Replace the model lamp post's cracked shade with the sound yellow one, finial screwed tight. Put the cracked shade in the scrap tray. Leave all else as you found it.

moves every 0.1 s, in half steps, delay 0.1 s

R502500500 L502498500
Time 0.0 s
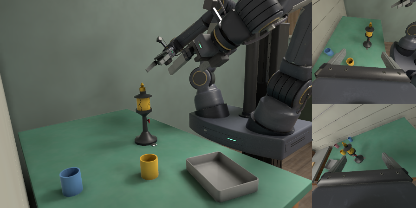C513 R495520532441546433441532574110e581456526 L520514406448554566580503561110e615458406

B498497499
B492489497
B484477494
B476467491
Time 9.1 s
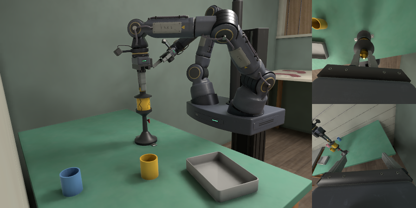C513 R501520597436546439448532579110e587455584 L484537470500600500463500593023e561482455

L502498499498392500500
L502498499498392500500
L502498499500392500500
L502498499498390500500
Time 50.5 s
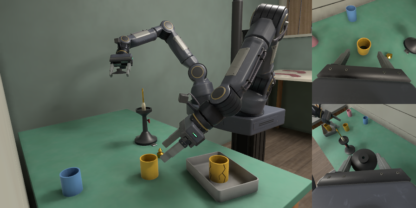C513 R453527518494565424400500508072e517469609 L501573403424565507509500600085e590481435

L481518502
L464530504
L452538505
L451540507
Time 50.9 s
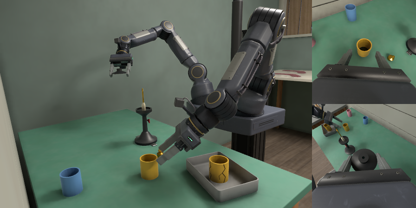C513 R453527518494565424400500508072e517469609 L497577403424565507509500600071e586485433

L460532505
L470524503
L477518503
L489508502
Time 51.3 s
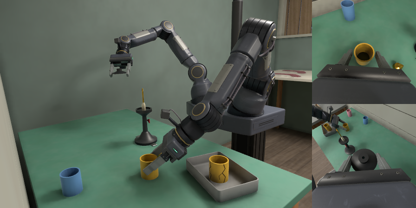C513 R453527518494565424400500508072e517469609 L488585404424565507509500600071e579492431

hold
hold
L502498500500500500481
hold
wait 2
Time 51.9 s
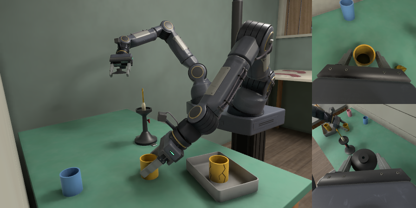C513 R453527518494565424400500508072e517469609 L486586404424565507509500600071e578493431

hold
hold
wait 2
L502486500500502502500
L501468502500504502500
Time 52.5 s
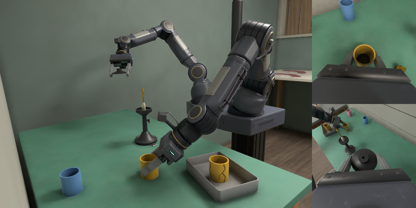C513 R453527518494565424400500508072e517469609 L486586404424565507509500600054e578493431

L502440509500506500500
L500418518500510500500
L497406536500514500500
L497406553500514500500
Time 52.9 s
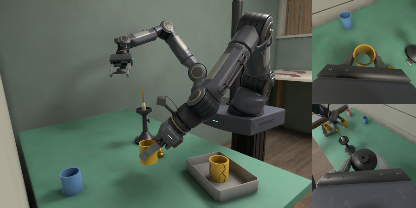C513 R453527518494565424400500508072e517469609 L486573406424564511515501599054e579486435

L496406567500514500500
L495414573500514500500
L493414579500516500500
L495416579500516500500
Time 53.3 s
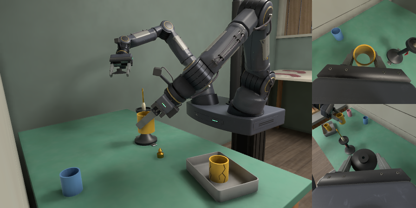C513 R453527518494565424400500508072e517469609 L485553421426564519526501597054e583474445

L495416579500514500500
L496418577502514500500
L494418583502516500500
L494426583500514500500
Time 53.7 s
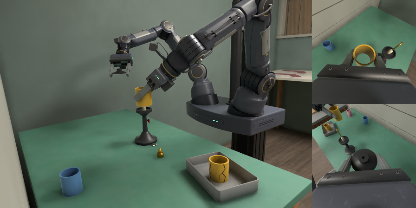C513 R453527518494565424400500508072e517469609 L483536438428564528536500593054e588466454

L493438595500514500500
L494456601500516500500
L494476601500514500500
L493494595500512500500
